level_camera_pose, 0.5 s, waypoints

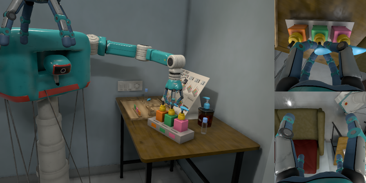R -193 6 410, 0 100 0, 54 0 84, 126, tips 0 -73 123, 72 0 123, 0 72 123, -72 0 123. L 194 309 957, 0 100 0, 99 0 -14, 23, tips 0 19 123, 17 0 123, 0 -17 123, -20 0 124. Base. Camera 1222, 1 26 97, 100 -3 0
R452502352500600500554500584126t500500500i500500500m500500500r500500500 L548577489500600500599500486023t500500500i500500500m500500500r500500500 B500500500

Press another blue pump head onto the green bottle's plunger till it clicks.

L549577490501599490599498487007t500488495i487500494m500516493r517500492
